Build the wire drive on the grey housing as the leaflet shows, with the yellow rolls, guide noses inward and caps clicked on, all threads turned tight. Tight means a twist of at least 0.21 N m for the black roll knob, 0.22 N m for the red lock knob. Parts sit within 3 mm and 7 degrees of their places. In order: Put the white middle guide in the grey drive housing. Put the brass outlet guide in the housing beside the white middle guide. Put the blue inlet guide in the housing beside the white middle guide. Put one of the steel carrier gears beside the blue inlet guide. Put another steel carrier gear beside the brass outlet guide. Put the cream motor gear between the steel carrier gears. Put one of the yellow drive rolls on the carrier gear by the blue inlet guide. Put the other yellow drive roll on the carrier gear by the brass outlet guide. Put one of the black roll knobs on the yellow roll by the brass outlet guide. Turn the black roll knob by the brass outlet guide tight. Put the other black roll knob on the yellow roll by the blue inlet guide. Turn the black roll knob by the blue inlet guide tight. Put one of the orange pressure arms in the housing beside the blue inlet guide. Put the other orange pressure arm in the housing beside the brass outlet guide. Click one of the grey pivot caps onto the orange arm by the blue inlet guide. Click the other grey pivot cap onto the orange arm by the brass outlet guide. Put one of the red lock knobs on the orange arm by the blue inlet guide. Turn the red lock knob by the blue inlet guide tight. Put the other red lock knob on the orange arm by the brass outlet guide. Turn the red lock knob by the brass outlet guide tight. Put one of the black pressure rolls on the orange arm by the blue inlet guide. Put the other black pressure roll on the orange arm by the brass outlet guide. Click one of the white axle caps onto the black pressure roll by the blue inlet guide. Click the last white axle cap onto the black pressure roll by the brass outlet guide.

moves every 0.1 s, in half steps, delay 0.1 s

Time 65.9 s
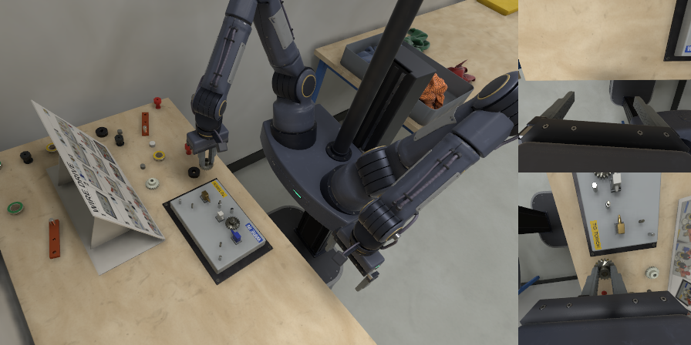C550 R489709425500600500418500443021e508593477 L581705346500600500447500585110e625588375

R552480394500482500500
R544492412498486499500
R533518438498490499500
R522540462498494499500
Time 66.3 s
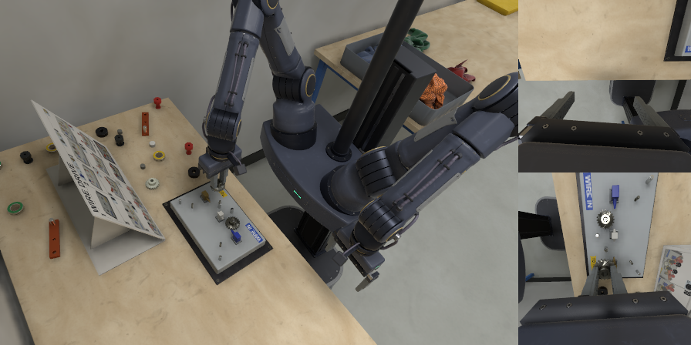C550 R499707404500600500425500434021e510595463 L582705346500600500448500585110e625588375

R508542486500496500500
R503530497
hold
R501502504
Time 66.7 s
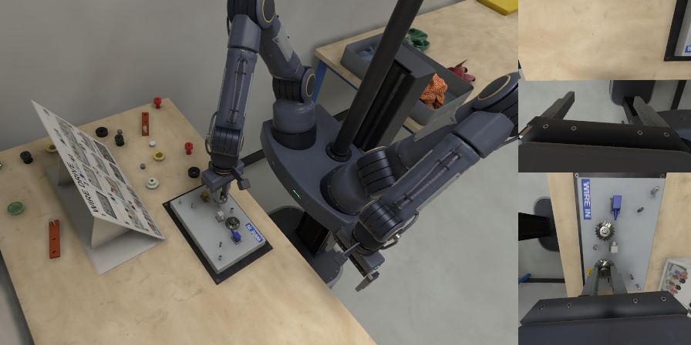C550 R501714400500600500427500432021e508599455 L582705346500600500448500585110e625588375

hold
hold
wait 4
R499500502
hold
